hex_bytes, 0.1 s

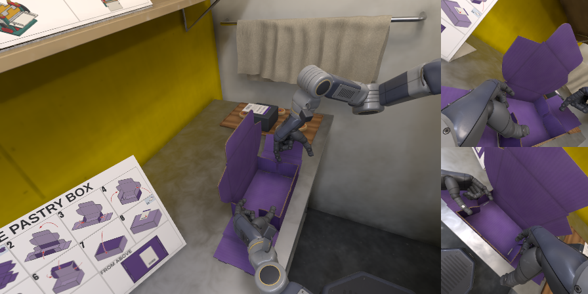R 169 506 579, 32 94 -15, -90 35 26, 57, tips 15 -2 125, 15 96 126, 6 44 74, -9 40 66, -21 39 60. L 37 575 451, 45 24 86, 89 -3 -46, 51, tips 18 -2 125, 15 -91 126, 6 -44 74, -10 -40 66, -21 -39 60. Base. Camera 640, -7 61 79, 99 12 0

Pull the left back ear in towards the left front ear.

7BA7D77BA7617E875C6778008008008008008008008008008008008008008008008008008008008008009D580E7C98008058318038008007F38018017EE8008007F3800800800
